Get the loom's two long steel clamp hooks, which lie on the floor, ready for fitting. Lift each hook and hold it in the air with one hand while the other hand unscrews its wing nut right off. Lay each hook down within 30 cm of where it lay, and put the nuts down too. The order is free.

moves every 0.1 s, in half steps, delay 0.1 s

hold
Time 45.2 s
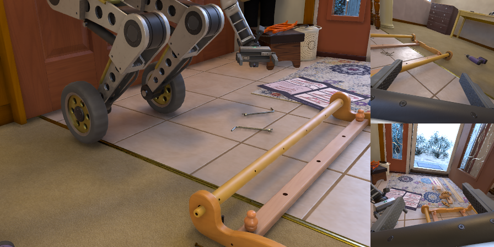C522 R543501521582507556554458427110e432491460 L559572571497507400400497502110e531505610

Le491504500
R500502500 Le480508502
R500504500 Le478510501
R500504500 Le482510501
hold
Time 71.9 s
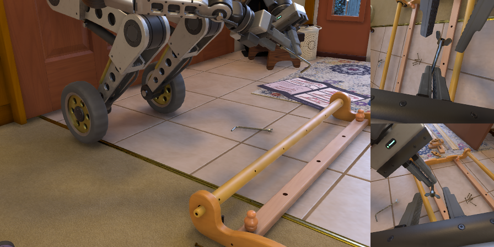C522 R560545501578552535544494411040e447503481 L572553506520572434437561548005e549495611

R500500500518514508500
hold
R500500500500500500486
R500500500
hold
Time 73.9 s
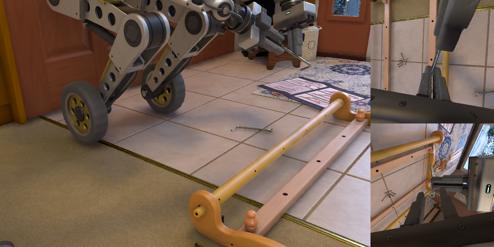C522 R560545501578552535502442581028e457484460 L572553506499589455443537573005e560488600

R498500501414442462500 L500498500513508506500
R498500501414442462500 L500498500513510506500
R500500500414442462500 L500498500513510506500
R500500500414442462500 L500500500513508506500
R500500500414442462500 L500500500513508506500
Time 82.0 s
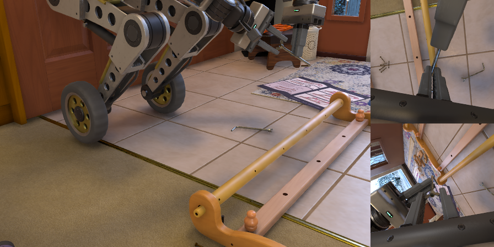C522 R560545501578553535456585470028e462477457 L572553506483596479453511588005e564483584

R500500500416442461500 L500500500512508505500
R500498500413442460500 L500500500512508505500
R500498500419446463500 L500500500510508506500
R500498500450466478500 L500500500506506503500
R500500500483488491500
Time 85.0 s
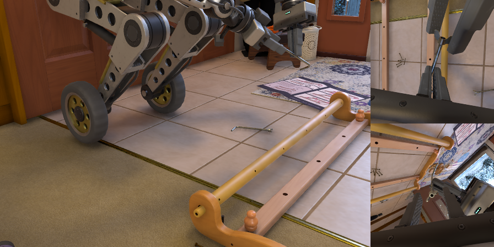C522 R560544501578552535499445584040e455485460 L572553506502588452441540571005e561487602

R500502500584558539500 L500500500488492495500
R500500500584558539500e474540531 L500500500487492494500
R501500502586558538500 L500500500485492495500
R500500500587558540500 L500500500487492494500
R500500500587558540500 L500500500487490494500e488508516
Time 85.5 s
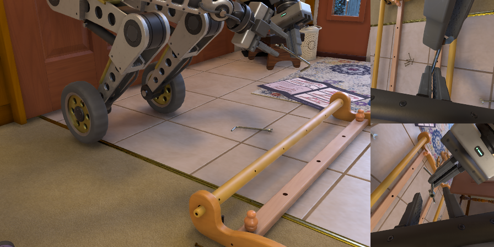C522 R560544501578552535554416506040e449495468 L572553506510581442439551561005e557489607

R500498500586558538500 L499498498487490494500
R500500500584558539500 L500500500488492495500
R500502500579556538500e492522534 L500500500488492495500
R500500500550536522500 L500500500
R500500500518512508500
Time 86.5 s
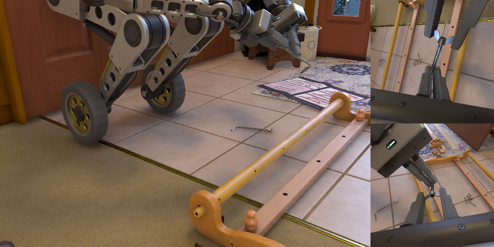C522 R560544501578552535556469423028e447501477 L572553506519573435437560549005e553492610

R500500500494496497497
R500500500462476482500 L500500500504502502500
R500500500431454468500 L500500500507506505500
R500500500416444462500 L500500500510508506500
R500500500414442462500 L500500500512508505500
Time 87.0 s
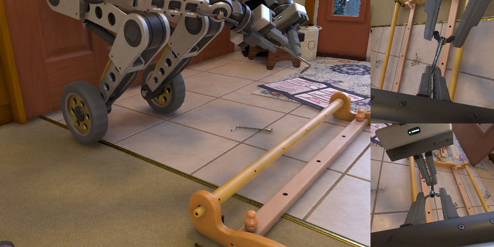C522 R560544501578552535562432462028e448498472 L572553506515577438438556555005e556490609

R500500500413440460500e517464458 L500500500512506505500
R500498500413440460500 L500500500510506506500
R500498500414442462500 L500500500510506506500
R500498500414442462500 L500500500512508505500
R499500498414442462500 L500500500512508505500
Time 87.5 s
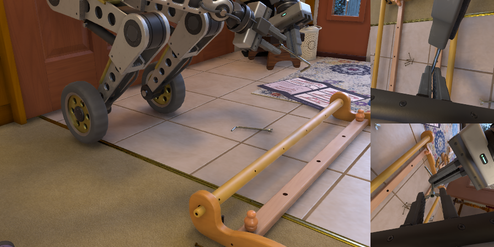C522 R560544501578552535522426563028e453489463 L572553506506584447440546565005e560487605

R500500500414440462500 L498500501510508506500
R500500500414440462500 L500500500510508506500
R499498498413442460500 L500500500510508506500
R498500501414442462500 L500500500512508505500
R498500501414442462500 L500500500511508503500
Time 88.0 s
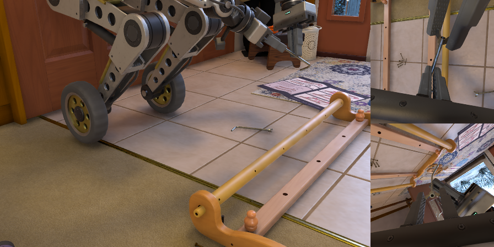C522 R560544500578553534465490593028e458482458 L572553506499589455442536573005e562485600

R500498500416442461500 L501500502509506504500
R500498500416442461500 L501500502510506506500
R500500500414442462500 L500500500512508505500
R499500498414442462500 L500500500512508505500
R500500500414442462500 L500500500512506505500
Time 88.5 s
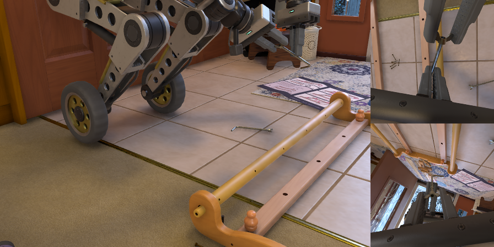C522 R560544500578552535438573529028e460479457 L572553506491593465447525581005e564484594

R500500500414442462500 L500500500511506503500
R498500501414442462500 L500500500509508504500
R500498500416442461500 L500500500510508506500
R500500500416442461500 L500500500512508505500
R500500500413442460500 L500500500512506505500
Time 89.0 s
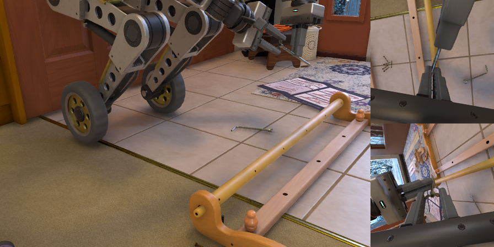C522 R560544501578552535472579445028e461477456 L572553506486596475451515586005e565483588

R500500500413442460500 L500500500512506505500
R500500500414440462500 L502500499510508506500
R500498500414442462500 L502500499510508506500
R500500500416442461500 L500500500511508503500
R498500501416442461500 L500500500511506503500
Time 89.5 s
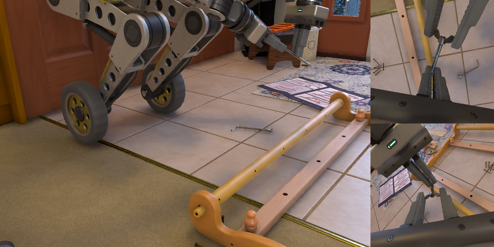C522 R560544501578552535534510407028e463475456 L572553506480597486457504590005e565482581

R500500500420446465500 L500500500510506506500
R500498500450466478500 L500498500506504503500
R500498500482488492500
R498500501 L500500500
hold
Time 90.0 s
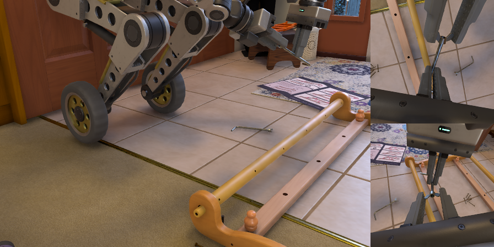C522 R560544500578552534555468423028e466471456 L572553506477597492460498592005e564481577

R500500500503500501512
hold
hold
hold
R500500500505504502500
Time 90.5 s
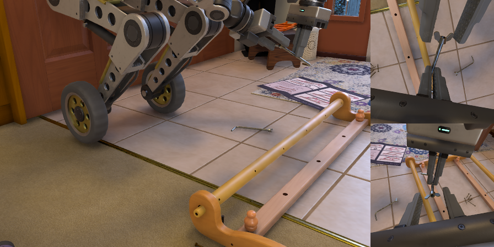C522 R560544500578552535556469423040e465472456 L572553506477597492460498591005e564481577

R500500500537524516500 L500500500495496498500e506496515
R500500500569546532500 L500500500488492495500
R499500498584556538500 L501500502487492494500
R500500500586558538500 L500500500487492494500
R500500500587558540500 L500500500485492495500
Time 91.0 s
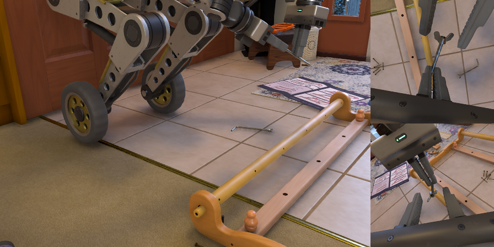C522 R560544500578552535520532407040e462476456 L572553506482597482455508589005e565481584

R500500500585558541500 L500500500485490495500
R500500500584558539500 L500500500487490494500
R501500502586558538500 L499500498487492494500
R500500500587558540500 L500500500487492494500
R499500498585558541500 L500498500485492495500
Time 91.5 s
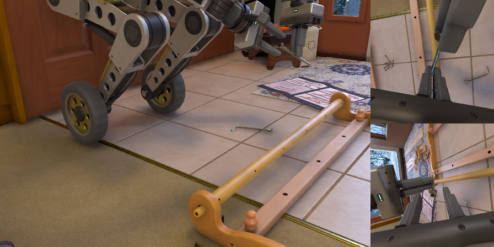C522 R560544500578552535454585475040e461477456 L572553506491594467448523582005e565483592

R500500500584558539500 L500500500485490495500
R500502500586558538500 L500500500487490494500
R500500500586558538500 L500500500487492494500
R500500500584558539500 L500498500487492494500
R500500500585558541500 L500500500488492495500
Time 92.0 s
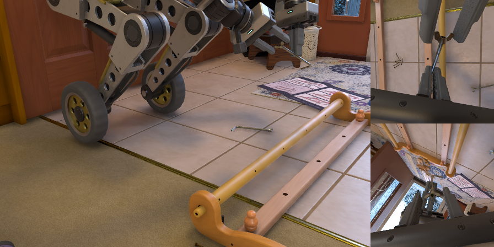C522 R560544501578552535438553558040e460479457 L572553506498590456443535574005e563485599

R500500500587558540500 L500500500487490494500
R500500500586558538500 L500500500485490495500
R500500500586558538500 L500500500485492495500
R500500500584558539500 L502500499487492494500
R500500500584558539500 L500500500487490494500
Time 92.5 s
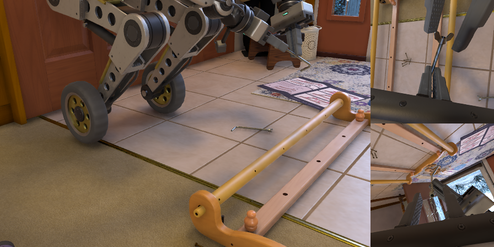C522 R560544500578552535480469593040e457483458 L572553506507584446440547564005e560487605

R498500501586558538500 L500500500487490494500
R500500500586558538500 L500500500487492494500
R500500500586558538500 L499500498485492495500e486508515
R501500502586558538500 L500500500485490495500
R500500500586558538500e482532529 L498500501487490494500
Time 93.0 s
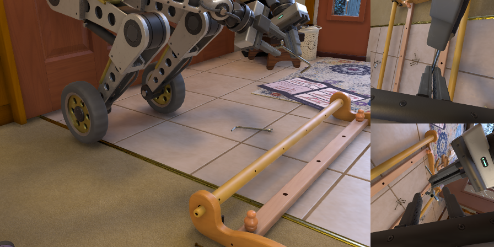C522 R560544501578552535541416534040e451492465 L572553506517575436437558552005e556490609

R500500500581554537500 L498500501487492494500
R500500500550534522500
R500500500518512508500
R500500500
R500500500499500498486 L500500500
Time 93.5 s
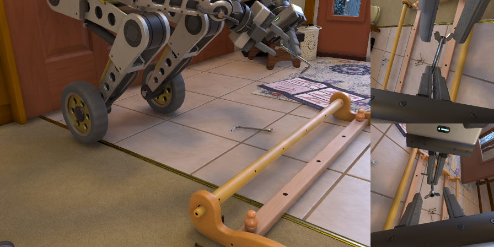C522 R560544501578552535559420488040e448496469 L572553506521571433437563546005e553492611

hold
hold
hold
R500500500495496498497
R500500500464476486500 L500500500505504502500
R500500500432454470500 L500500500512508505500
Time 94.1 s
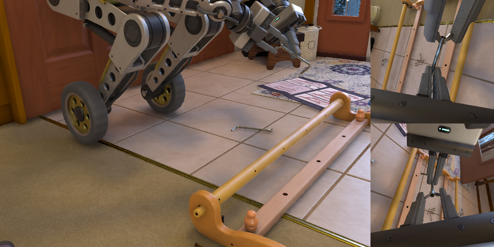C522 R560544500578552535557418494028e449495468 L572553506521571433437562547005e554492611

R500500500418444461500 L502500499515510505500
R500500500416442462500 L500500500516508507500
R500498500415442463500e528458468 L500500500514508508500
R500498500414444462500 L500500500513510506500
R500500500416444461500 L500500500513510506500
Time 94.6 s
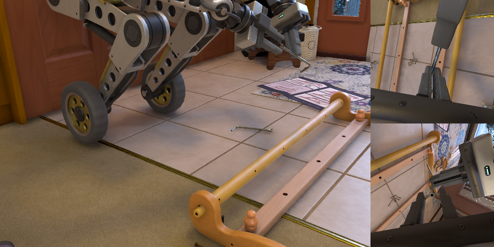C522 R560544500578552535511435575028e454486460 L572553506511581442439551560005e560487606

R500500500416442462500 L500500500516510507500e521482476
R500498500416442462500 L500498500516510507500
R498500501416444462500 L500498500513510506500
R498500501416444462500 L500500500513510506500
R500500500416444462500 L500500500513508506500
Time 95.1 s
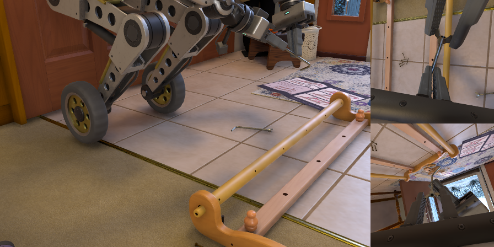C522 R560544500578552535449521583028e458481458 L572553506500589454443537573005e564483600

R500500500416444462500 L500500500513508506500
R498500501416444462500 L500500500515510505500
R500500500416444462500 L500500500515510505500
R500500500416444462500 L500500500514508508500
R500500500415444463500 L500500500514508508500
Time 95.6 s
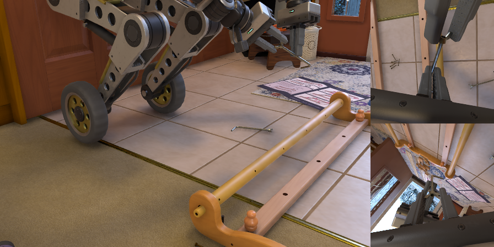C522 R560544501578552535440578517028e460479457 L572553506492593465447525581005e566482593

R500498500416442462500 L500498500515510505500
R500500500416442462500 L500500500515510505500
R500500500416444462500 L500500500515510505500
R500500500416444462500 L500500500515510505500
R500498500416444462500 L500500500513508506500
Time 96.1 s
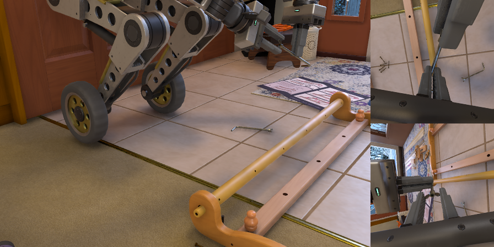C522 R560544501578553534484570430028e462476456 L572553506483596480454510588005e566480584

R500500500416442462500 L500500500513508506500
R500500500418442461500 L500500500515510505500
R500500500418442461500 L500500500515510505500
R500498500416444461500 L500500500515510505500
R500498500416444461500 L500500500515510505500
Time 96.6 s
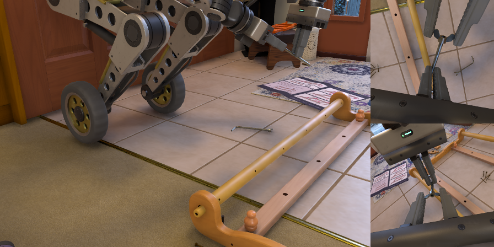C522 R560544500578552535544495410028e464473455 L572553506476597494461496592005e565479574

R497498499416442462500 L500500500515510505500
R497498499416442462500 L500500500513510506500
R497498499422448464500 L500500500513508506500
R498498501453468478500 L500500500509504504500
R500498500484488493500
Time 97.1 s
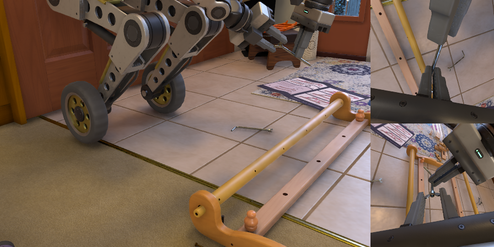C522 R559544500578552535562427470028e470465455 L572553506471595509470482594005e562477564

hold
hold
R490498494499502503500 L506506503499502498500
R480496489498502504500 L512514509500502496500
R461500476492500509500 L519528521501500493500
